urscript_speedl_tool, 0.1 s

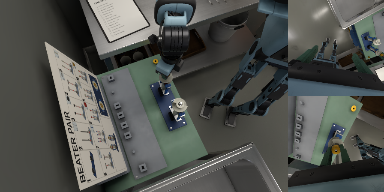R 81 635 322, 0 100 0, 54 0 84, 25. L 484 374 103, 0 100 0, -94 0 34, 110. Base. Camera 1629, -1 94 34, 100 1 0

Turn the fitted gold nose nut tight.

speedl(in_tool([0.000, -0.001, 0.000, -0.05, 0.03, 2.09]), a=5) # right
rq_move(254) # right
speedl(in_tool([0.000, 0.000, 0.000, 0.00, 0.00, 0.00]), a=5) # left
rq_move(0) # left
set_base([0.000, 0.000, 0.00])
